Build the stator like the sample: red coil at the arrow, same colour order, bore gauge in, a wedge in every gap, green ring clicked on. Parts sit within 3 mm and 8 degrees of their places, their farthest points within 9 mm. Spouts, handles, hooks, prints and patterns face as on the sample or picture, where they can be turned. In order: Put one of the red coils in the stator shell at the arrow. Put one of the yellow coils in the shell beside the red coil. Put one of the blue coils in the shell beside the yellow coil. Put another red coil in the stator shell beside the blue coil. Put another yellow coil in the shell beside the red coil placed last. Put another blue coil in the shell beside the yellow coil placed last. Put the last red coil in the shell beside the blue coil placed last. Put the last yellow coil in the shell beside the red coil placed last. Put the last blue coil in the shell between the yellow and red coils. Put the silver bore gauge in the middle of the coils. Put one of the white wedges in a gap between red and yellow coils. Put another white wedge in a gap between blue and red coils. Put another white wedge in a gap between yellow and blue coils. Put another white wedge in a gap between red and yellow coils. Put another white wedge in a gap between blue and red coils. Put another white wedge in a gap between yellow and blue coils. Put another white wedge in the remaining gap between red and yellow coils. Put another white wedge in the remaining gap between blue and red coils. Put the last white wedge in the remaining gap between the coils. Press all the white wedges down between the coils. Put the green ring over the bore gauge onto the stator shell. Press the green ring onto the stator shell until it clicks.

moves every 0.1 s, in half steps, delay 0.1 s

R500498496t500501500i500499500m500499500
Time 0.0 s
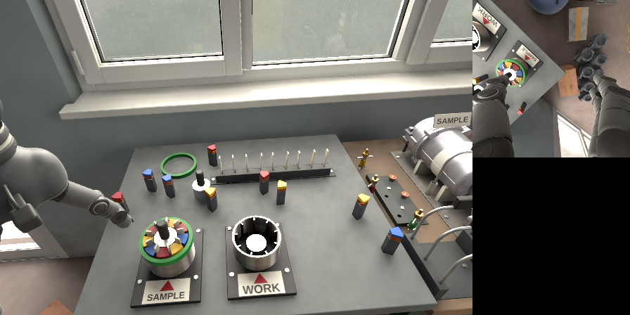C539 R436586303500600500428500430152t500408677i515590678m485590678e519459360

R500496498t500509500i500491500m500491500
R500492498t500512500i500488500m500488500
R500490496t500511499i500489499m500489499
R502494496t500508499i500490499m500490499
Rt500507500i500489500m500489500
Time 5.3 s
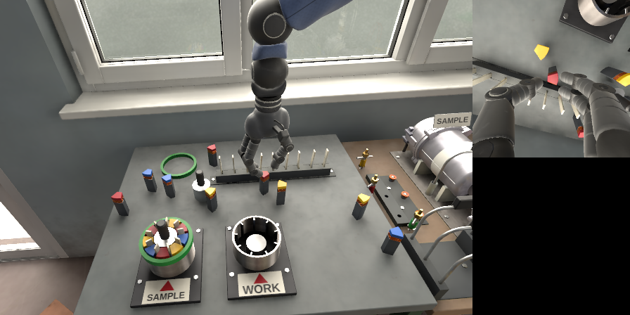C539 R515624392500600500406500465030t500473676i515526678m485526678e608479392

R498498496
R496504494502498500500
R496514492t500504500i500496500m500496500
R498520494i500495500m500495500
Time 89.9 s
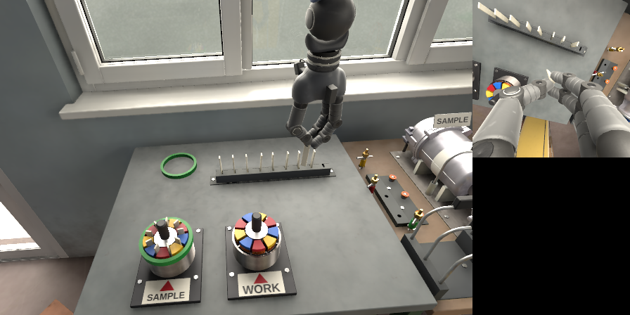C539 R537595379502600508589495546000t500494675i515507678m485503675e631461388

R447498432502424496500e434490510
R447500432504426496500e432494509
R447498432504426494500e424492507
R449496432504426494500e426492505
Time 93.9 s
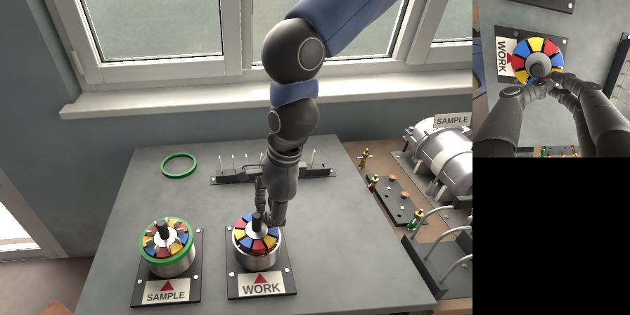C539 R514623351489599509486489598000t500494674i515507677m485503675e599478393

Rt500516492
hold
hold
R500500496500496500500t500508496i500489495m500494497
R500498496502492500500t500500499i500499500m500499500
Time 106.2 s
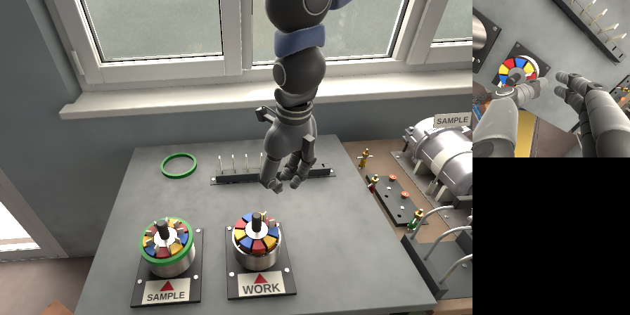C539 R524607364500600509586495550013t500482676i515517678m485517678e613471392

R531496589496574502500e566506494
R531496589498574502500e558502494
R531496589498574502500e548510492
R533498589498574500500e542510492
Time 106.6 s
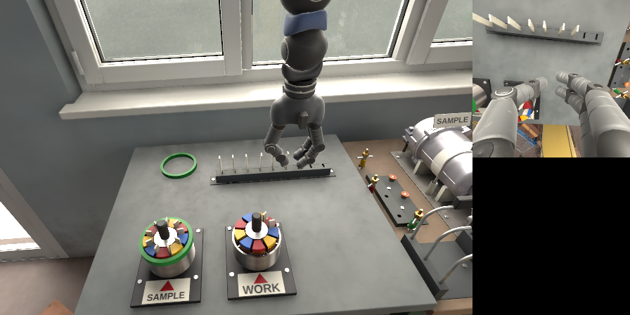C539 R531607384502600505600498496014t500481676i515517678m485517678e625472390

R535498587498574498500
R529492583500570500500
R527500573500562500500
R520514553500546498500
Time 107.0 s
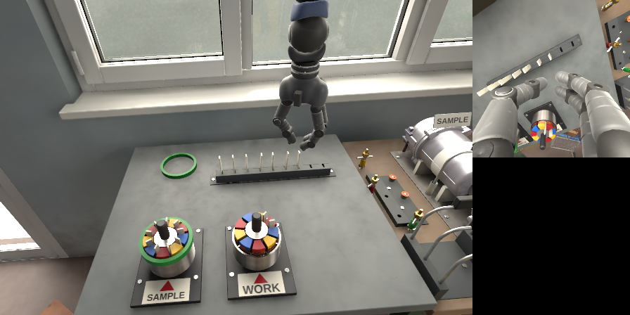C539 R538607403504600501585497447014t500481676i515517678m485517678e632475389

R513528536500530498500
R505534516502516498500
R502530502e490514504
R500516496
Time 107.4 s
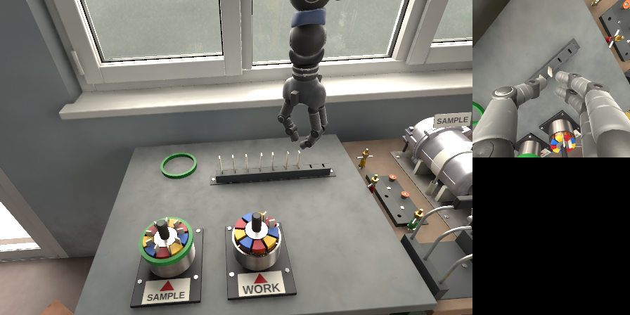C539 R540614408506600500575496434014t500481676i515517678m485517678e631479390

hold
hold
hold
R500496498
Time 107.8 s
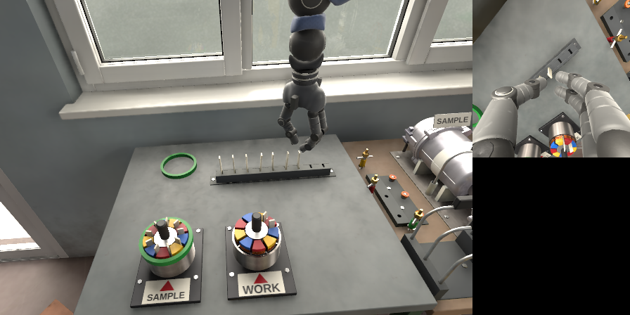C539 R540615408505600500576496435014t500481676i515517678m485517678e631479390

hold
hold
R498494498
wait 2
R500498496
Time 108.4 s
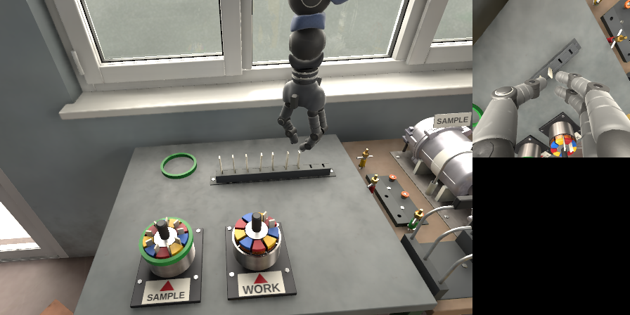C539 R540615408505600500576496435014t500481676i515517678m485517678e631479390

hold
R498502496
R496512494500502500500
R496520494
R496524494
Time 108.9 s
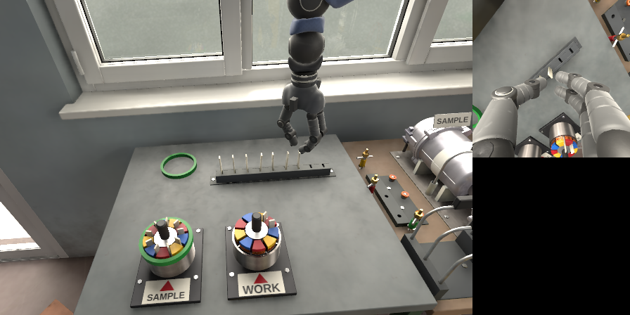C539 R540618407506600500575496434014t500481676i515517678m485517678e630481390

R496524494t500505500i500495500m500495500
R498524496
R500520496m500495500
R500516498t500505500i500495500m500495500
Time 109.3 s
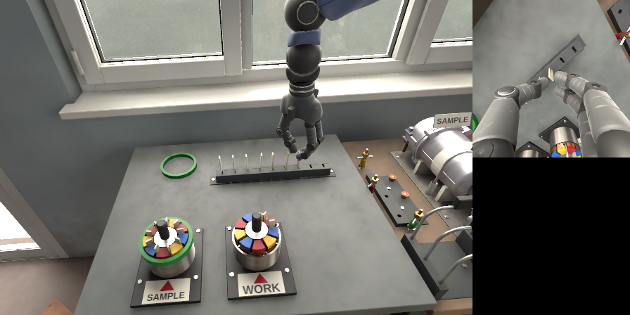C539 R539623407506600500575496434005t500485676i515513678m485513678e628484390

R500510498i500495500m500495500
Rt500504500i500495500m500495500
Rt500501500i500499500m500499500
Rt500509496i500493497m500493497
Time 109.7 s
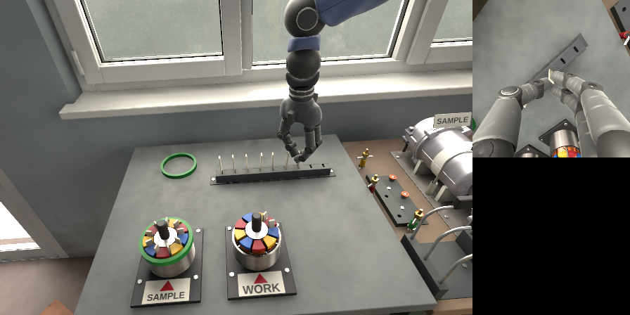C539 R539625407505600500575496434000t500489677i515509678m485508678e628485390

Rt500517492i500487494m500487494
R500490498t500522488i500482491m500483491
R500476498t500519490m500486493
R498452494i500481491
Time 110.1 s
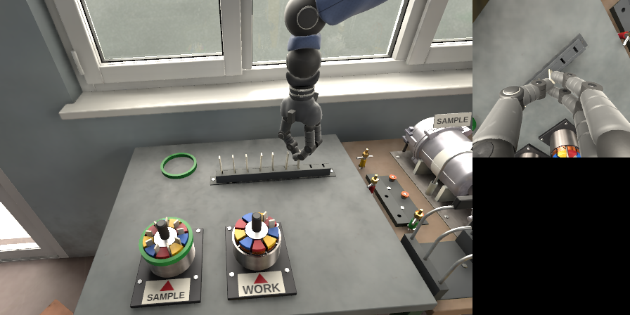C539 R539623407505600500575496434000t500494675i515508677m485503676e628484390

R496426490e514460499
R489406476500492500500m500487494
R482400455500480498500
R471410427500470496500
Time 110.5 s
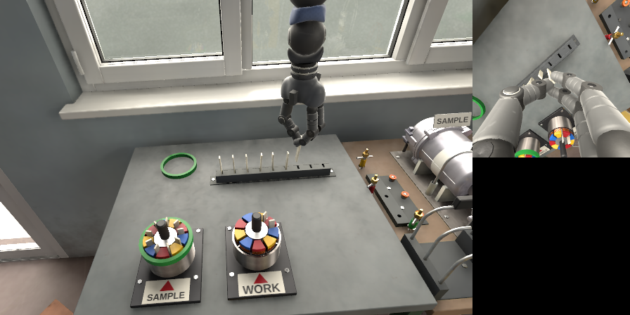C539 R538605402505600501580497439000t500494675i515507677m485503676e631474390

R460430401498460494500e462460505
R452456386498452492500e434460508
R452480382498450492500e412450507
R451496380496450492500e402464506
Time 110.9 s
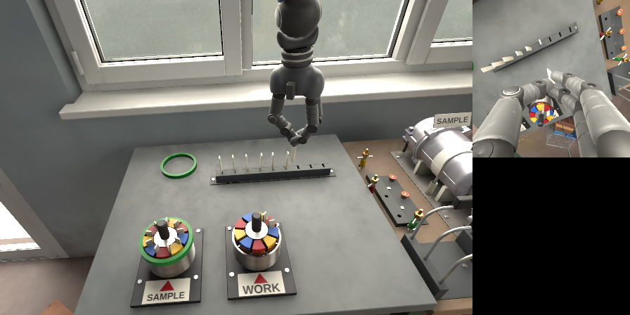C539 R529595380509600503595493469000t500494675i515507677m485503676e618464391

R453496380494448492500e402482504
R453498380494448494500e404496502
R453498380494450494500e398498498
R456500388496454494500
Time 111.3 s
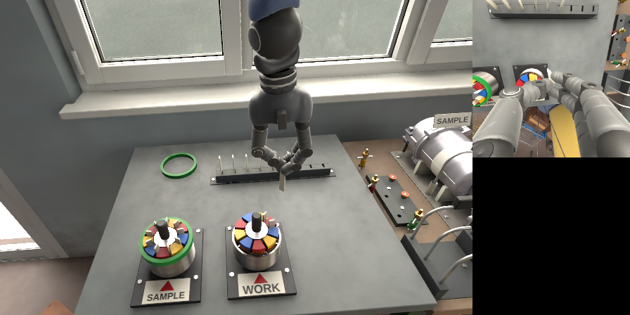C539 R519595354512599504599488507000t500494675i515507677m485503676e595460391

R462500403496460494500e404496490
R471506429496470496500e417478485
R484522457496482496500e442486488
R493532478e472510497
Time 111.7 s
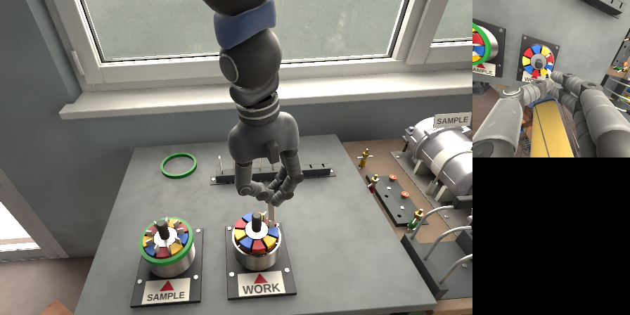C539 R512597339515599506594484530000t500494675i515507677m485503676e575457388

R498534492498498500500
R500524498
hold
hold
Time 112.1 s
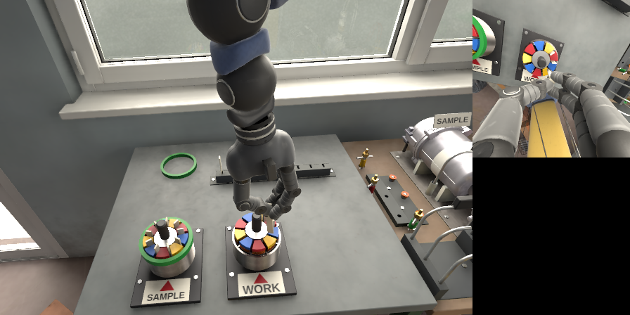C539 R512603338515599505594484531000t500494675i515507677m485503676e573461388

hold
R498498498
R500500498500502500500
R500502500502508498500
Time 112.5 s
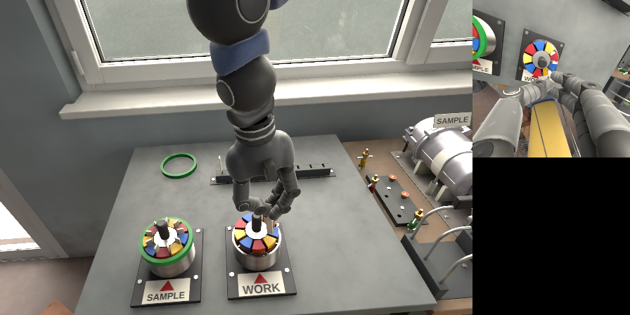C539 R512603338515599505594485531000t500494675i515507677m485503676e573461388

R498504500502512498500
R498506498502510498500
R500506498502506498500
R500508498502502500500
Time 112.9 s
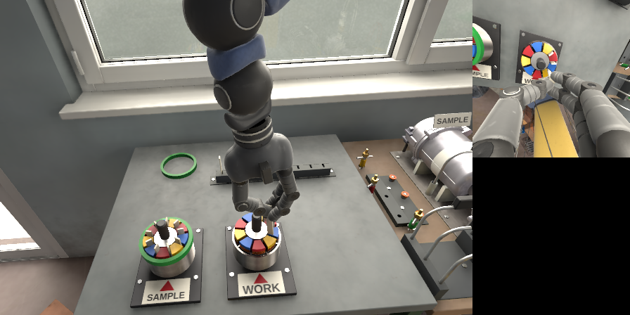C539 R512605338517598505596483524000t500494675i515507677m485503676e571463388

R502512496502500504500
R508514492504500510500
R514514491507500514500t500517491i500481490
R510508494506500512500
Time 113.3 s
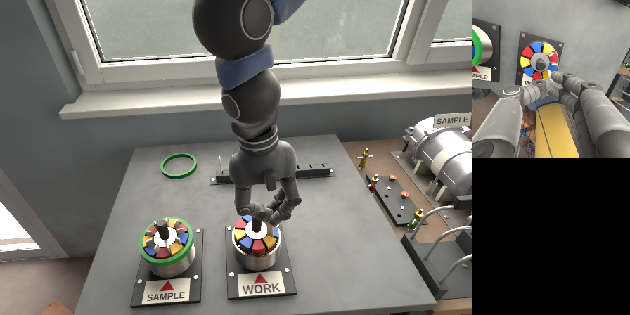C539 R514608338511599508597488523000t500494675i515507677m485503676e575465389

hold
R498500496
hold
R498502498
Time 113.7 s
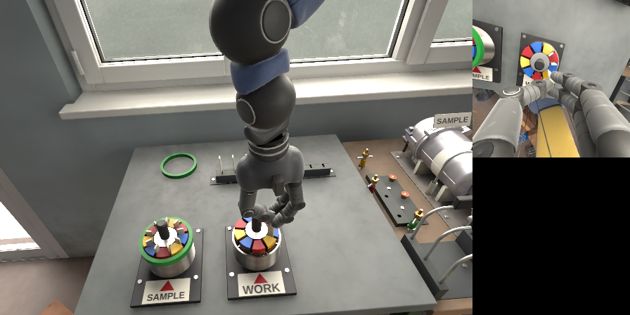C539 R514608337508599509597490523000t500494675i515507677m485503676e576466389

R502516498500496500500
R504532498500492500500
R502538498500490500500e498526502
R500540498500490500500
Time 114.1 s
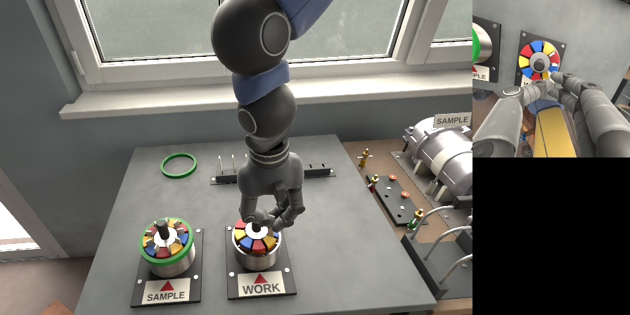C539 R514614337508599509596490527000t500494675i515507677m485503676e575470390

R498538498
R500534498500496502500
R502528498
R502524496500498500500
